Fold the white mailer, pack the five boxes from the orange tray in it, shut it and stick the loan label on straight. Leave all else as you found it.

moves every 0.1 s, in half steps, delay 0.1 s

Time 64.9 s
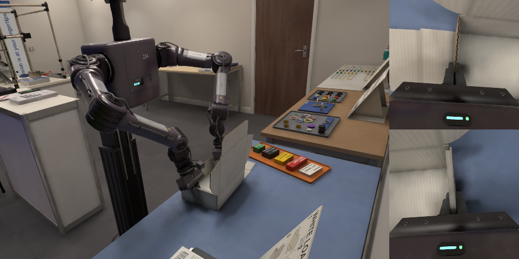C522 R495667460534591477445500416010e433558426 L527666511520597486445500416003e527550577

R502524500498500496500
R502528498
R502530498
R502530498
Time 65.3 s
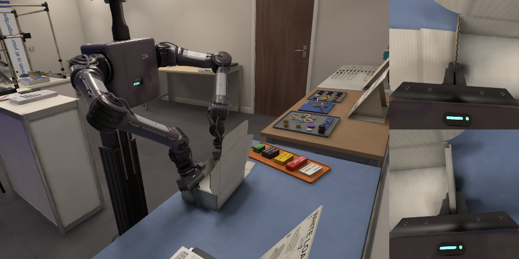C522 R495668460532592479445500416010e433558426 L527666512520597486445500416003e527551577

R504530498
hold
hold
R504518496494500490490 L498506504500500500519
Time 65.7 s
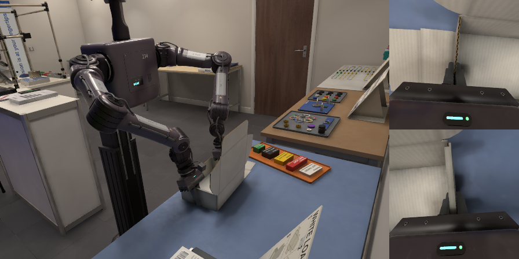C522 R495668460531593479445500416010e433558426 L527666512520597486445500416003e527551577

R504508496 L498504504
L498502504
R506506498 L498492504
L496458504e506470508
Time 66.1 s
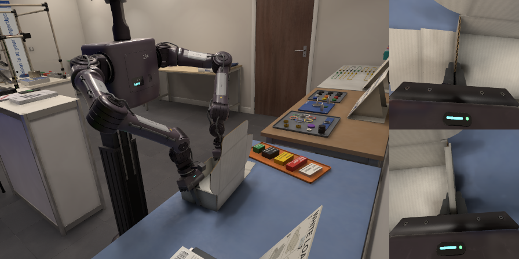C522 R495668460531593479445500416010e433558426 L527666512520597487445500416003e528551577

L500420502500500500492e510448518
L504408508498500500500e508444532
L508414520494500502500
R504508496500502488500 L518436542486500506500
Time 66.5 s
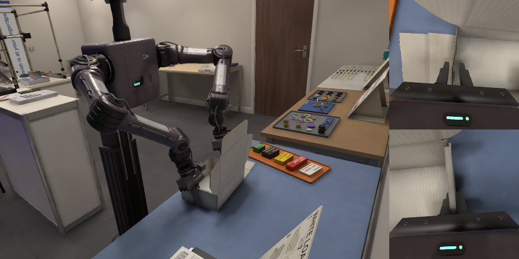C522 R495668460532592479446500416009e433558426 L527652513520597486445499416022e529541582

R504508496504502486500 L529458564478498508500
R504508498506500484500 L535472576474498510500
R506508498506500482500 L535480580474500510500
R504508498508502482500e488504498 L537490578474500510500e439516627
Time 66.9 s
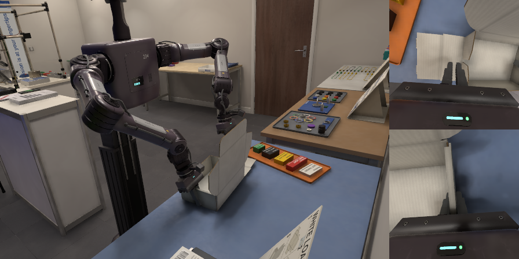C522 R494668460535592484445506416009e430557424 L533641525515595472447484417007e525536610

R504508496508502482500 L543500576476498508500e435520603
R504508498508502484500 L549512575480498508500
R504508498508502484500 L547526569484498506500
L539548550488498504500
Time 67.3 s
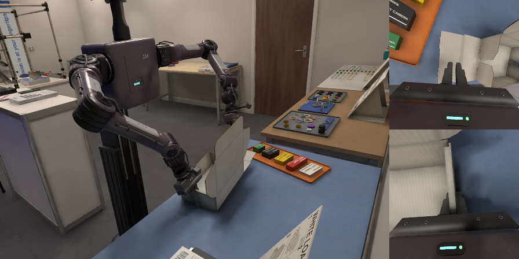C522 R494668460540591491445516418009e426555421 L543640543510589455449466421007e511539633

L528566532490500504500
L516566514
L506552502496500500500
L498528496
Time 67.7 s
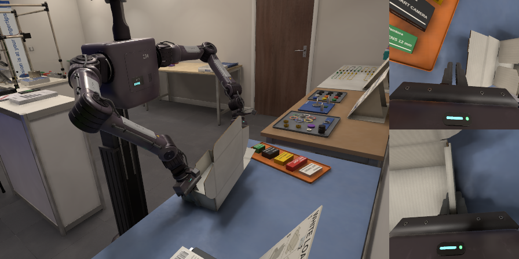C522 R494668460542591494446520418009e424555421 L550653551507585448450458424007e512543632

hold
L498498500
hold
hold
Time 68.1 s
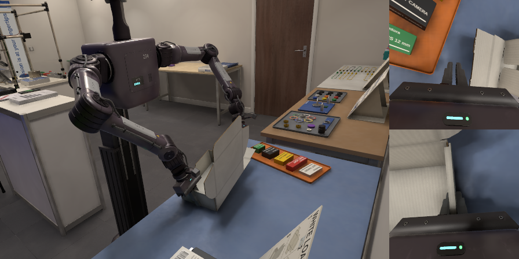C522 R494668460542591494446520418009e424555421 L550657551507585447450457424007e513544631

hold
L498498500
hold
hold
L498498500
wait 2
L498500462484500512500
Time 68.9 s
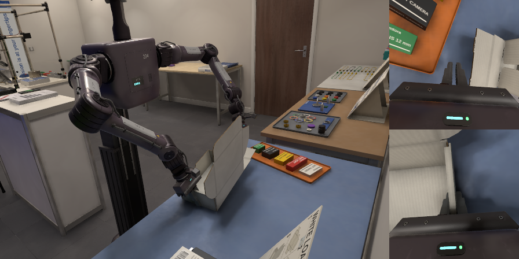C522 R494668460542591494446520418009e424555421 L550656551507585448450458424007e513544631

L497502430472500520500
R506508498490500496500 L493498442480500514500
R506508500484500500500 L488490468492500506500
R506508502480498500500 L480478472492500504500
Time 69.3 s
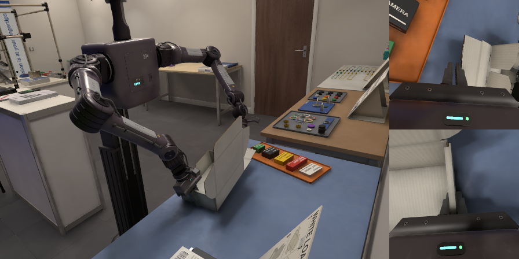C522 R494668459540591493445518418009e425555421 L550657541500578437455443431005e515547627

R506508502482498498500 L476470470490500506500
R506508502482498498500 L476468468488500508500
R506510502484498500500 L478466466488500508516
R506510500488498498500 L480470468494500502500
